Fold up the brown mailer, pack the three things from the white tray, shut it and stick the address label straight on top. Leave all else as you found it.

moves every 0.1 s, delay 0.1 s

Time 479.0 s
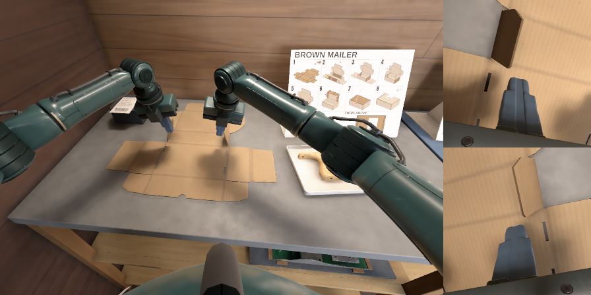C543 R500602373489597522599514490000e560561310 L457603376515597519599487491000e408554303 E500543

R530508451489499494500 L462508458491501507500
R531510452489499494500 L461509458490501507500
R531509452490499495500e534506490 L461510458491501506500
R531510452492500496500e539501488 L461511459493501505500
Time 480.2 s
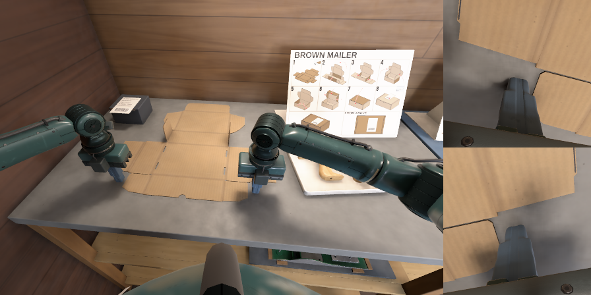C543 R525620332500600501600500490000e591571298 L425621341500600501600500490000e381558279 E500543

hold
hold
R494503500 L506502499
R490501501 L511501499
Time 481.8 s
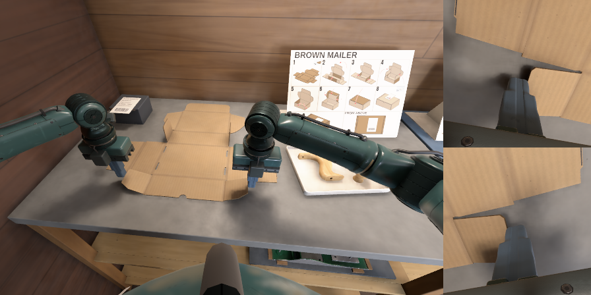C543 R523614331500600500600500490000e589569299 L428615340500600500600500490000e382555280 E500543

R498514500 L502514500
R493504501500500501500 L507504500500500499500
R491496501501500508500 L508495500499500492500
R493492501501500515500 L507492500499500485500
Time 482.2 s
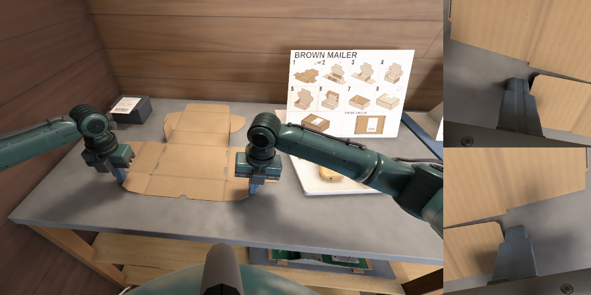C543 R523620331500600500600500491000e589572298 L428621340501600500600500490000e382557280 E500543

R491488501502500518500 L509489499499500483500
R488486501502500515500 L513488498499501485500
R483484501501500510500 L518485498499501490500
R478483502e490494510 L523483498
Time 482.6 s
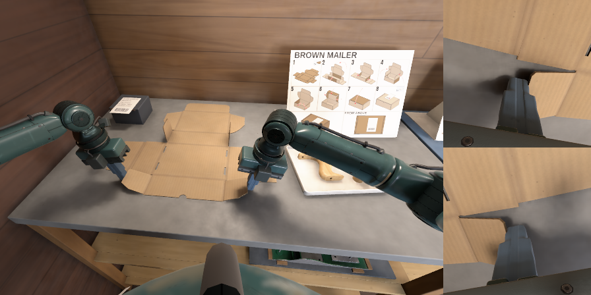C543 R520616332480598502597520490000e595573294 L430617340520598498598480491000e380557277 E500543

R472485502 L528486497
R472490502 L528491498
R475492502 L525492498e507497510
R476495502 L525495498
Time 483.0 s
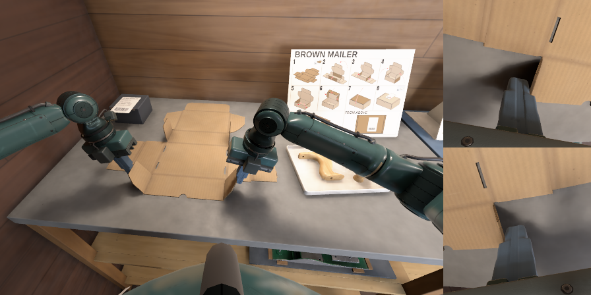C543 R511609332476597502597524491000e589571298 L440610339524597498597476490000e382557279 E500543

R475501502 L525502498
R474508502 L526508498
R477515502 L523515498
R481520502 L520520498
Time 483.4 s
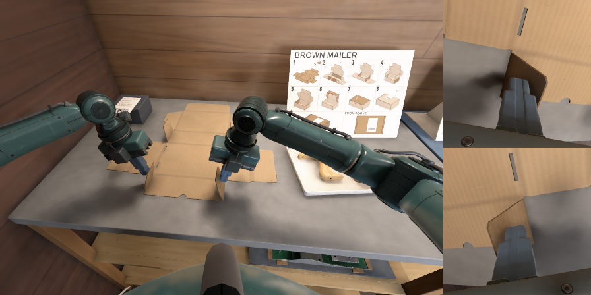C543 R501610334476597502597524490000e580571302 L450611338524597498597476490000e385558284 E500543

R484521502500500499500 L516521499500500501500
R486518501500500498500 L513519499
R491511501 L508511500500500501500
L503504500
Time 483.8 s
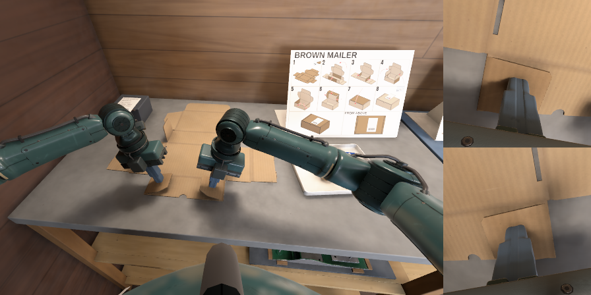C543 R494618334477597502597523490000e573574303 L457619337523597498597477490000e389562287 E500543

hold
hold
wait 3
R498500500 L502502500
R498490500 L502495500
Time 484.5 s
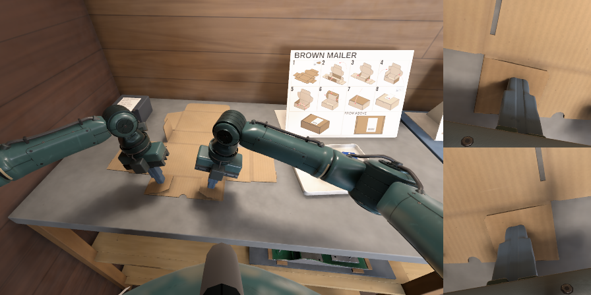C543 R493618335478598502597522490000e572574303 L457619337522598498597478491000e390562288 E500543

R498478500 L502487500500502499540
R499470501 L501481500502510500540
R499469501500498500500 L500479499503519502540
R498471506502489499500 L499480499503528503540
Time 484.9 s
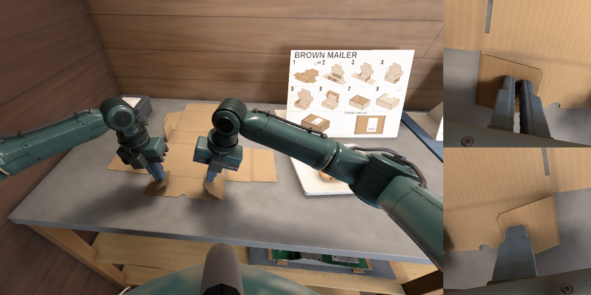C543 R493609334478597502597522491000e572571304 L458614337522598497596478481012e390560288 E500543

R497475512504478499540 L499480499504534504540e504485509
R495483519506470498540 L497480499504537504540e503487507
R493491524506465498540 L495480499504537504540e503488506
R492497528507463497540 L492483500504537504540e500488503
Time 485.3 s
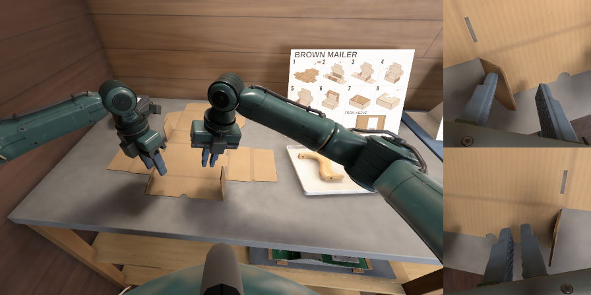C543 R491600340479598501595520524015e569564308 L457605337514599494577485438048e391555291 E500543

R492501529507463497540 L488487500505537504540e499491501
R492503529508464498540 L483493501505537504533e495493497
R491505528507463498540 L481501501505537505500
R490509526507463498540 L484510501505537505500
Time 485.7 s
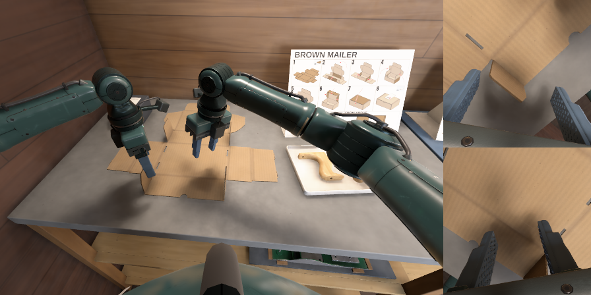C543 R488600352482598500570513570051e559558310 L451600337506600496535494406084e391551291 E500543

R489512524508463498535 L488515501504535504500
R490519518508463497500 L493519501503525503500
R490524511507466497500 L497520501502514502500
R489528506505477498500 L499520501
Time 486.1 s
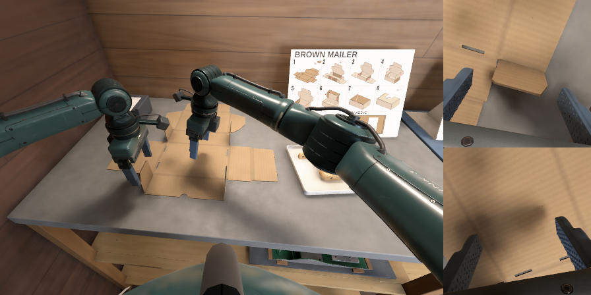C543 R483606361486599500525503597087e548555310 L447607337500600500493500400095e389552289 E500543

R490529503503489500500 L500519500
R494529501501496500500 L500512500500500500500
R498527500
R500517500
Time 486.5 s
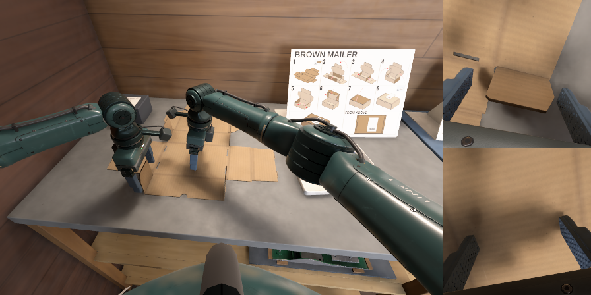C543 R480618362486599501509500600090e540559308 L447613337500600500490500400095e389555289 E500543

R500509500
hold
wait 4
L499501502
hold
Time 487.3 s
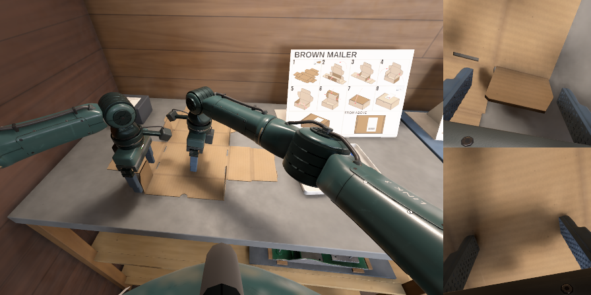C543 R480619362486599501509500600090e539559308 L447613338500600500490500400095e389555289 E500543

hold
hold
L502501505
L504499510
L504492514
